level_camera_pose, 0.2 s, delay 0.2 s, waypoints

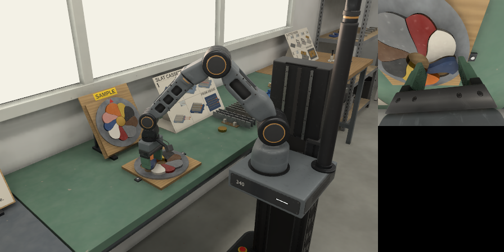R -162 702 1156, -1 100 0, -50 0 -87, 69. Base. Camera 755, -1 43 90, 100 2 0
R460675539499600500450500413069 B500500500

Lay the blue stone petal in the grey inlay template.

R459677539499600500450500413051 B501500500
